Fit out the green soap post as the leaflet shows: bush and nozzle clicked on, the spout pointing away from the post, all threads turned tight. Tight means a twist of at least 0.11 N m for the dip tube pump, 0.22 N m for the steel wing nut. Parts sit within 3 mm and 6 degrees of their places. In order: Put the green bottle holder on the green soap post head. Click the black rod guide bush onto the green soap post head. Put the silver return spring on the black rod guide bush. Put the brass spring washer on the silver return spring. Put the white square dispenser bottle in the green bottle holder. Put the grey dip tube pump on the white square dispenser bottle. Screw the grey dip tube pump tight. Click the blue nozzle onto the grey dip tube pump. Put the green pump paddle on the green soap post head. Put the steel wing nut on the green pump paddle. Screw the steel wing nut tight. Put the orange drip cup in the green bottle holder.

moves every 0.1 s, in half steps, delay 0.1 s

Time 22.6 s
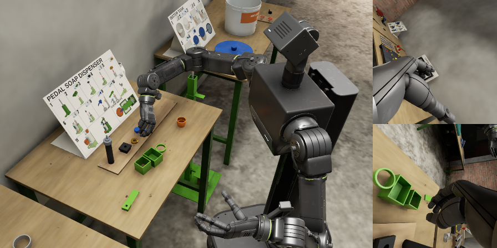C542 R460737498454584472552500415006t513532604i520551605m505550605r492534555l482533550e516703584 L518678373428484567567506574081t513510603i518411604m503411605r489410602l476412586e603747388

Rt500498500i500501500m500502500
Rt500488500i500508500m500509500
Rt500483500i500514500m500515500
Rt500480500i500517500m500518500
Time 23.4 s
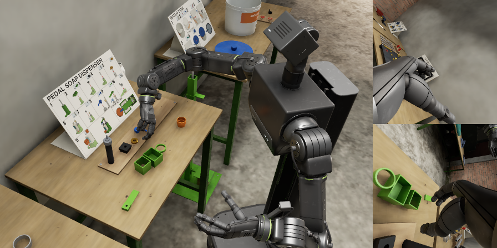C542 R460737498454584472552500415053t513507605i520573605m505572605r492534555l482533550e516703584 L518678373428484567567506574081t513510603i518411604m503411605r489410602l476412586e603747388

Rm500511500
Ri500505499
hold
hold
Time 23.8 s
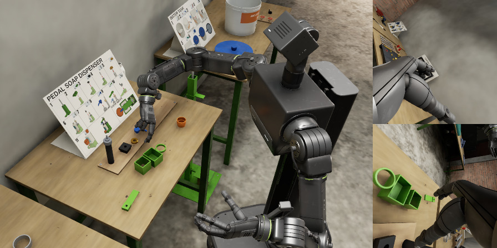C542 R460737498454584472552500415081t512491604i520588605m505589605r492534555l482533550e516703584 L518678373428484567567506574081t513510603i518411604m503411605r489410602l476412586e603747388

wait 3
R511506501500494500500
R521518500500486500500
R535534499500474500500
R548548497500464500500
R555554496500460500500
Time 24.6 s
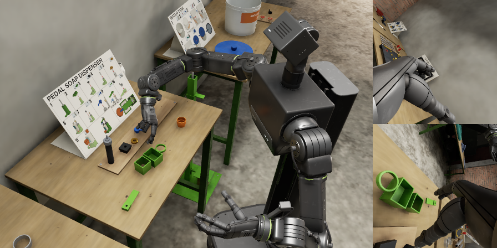C542 R463739498456584469557500418081t512491604i520589604m505589605r492534555l482533550e516704584 L518678373428484567567506574081t513510603i518411604m503411605r489410602l476412586e603747388

R554552498499460502500
R547544498500466500500
R535532499500474500500
R521520500500484500500
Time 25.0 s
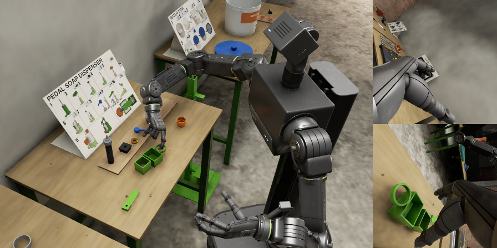C542 R471748497463584460574500433081t512491603i520589604m505589605r492534555l482533550e518708583 L518678373428484567567506574081t513510603i518411604m503411605r489410602l476412586e603747388

hold
R506502501
hold
hold
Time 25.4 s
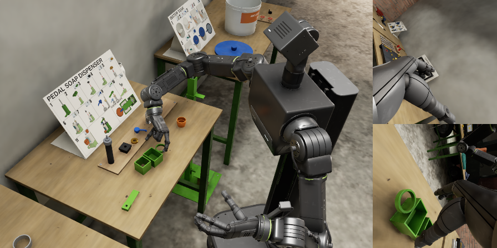C542 R474750497466584457578500438081t512491604i520589604m505589605r492534555l482533550e518709583 L518678373428484567567506574081t513510603i518411604m503411605r489410602l476412586e603747388

hold
R495516493
R488534484
R482550474
R479556472500502500500
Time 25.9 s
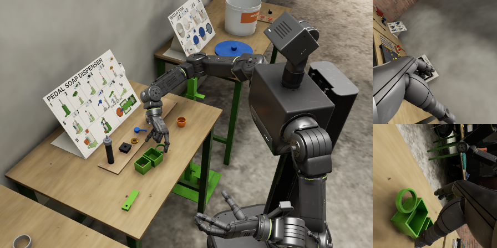C542 R473753496466584457578500438081t512491603i520589604m505589605r492534555l482533550e517711582 L518678373428484567567506574081t513510603i518411604m503411605r489410602l476412586e603747388

R481552473
R485544478
R492526486500500500500
R496512495
